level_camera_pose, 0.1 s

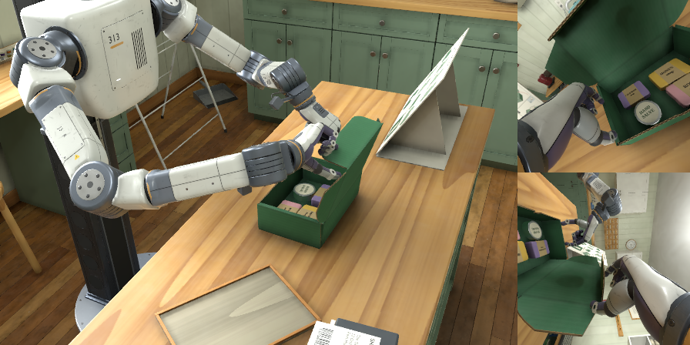R 137 597 952, 79 57 22, 0 -35 94, 38, tips 17 11 125, 14 85 125, 6 44 74, -10 40 66, -22 39 60. L 139 734 1195, 0 100 -1, -87 1 49, 42, tips 15 -8 124, 14 -86 125, 6 -44 75, -10 -40 66, -21 -39 59. Base. Camera 1624, -2 55 84, 100 3 0
R534649488579557522500465594038t500500500i500500500m500500500r500500500l500500500 L535684549500600499413501549042t500500500i500500500m500500500r500500500l500500500 B500500500

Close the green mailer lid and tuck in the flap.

R535652488585553503501492600042t494495500i501501500r499500500 L535686549501600499413501549039t501497500i501500500
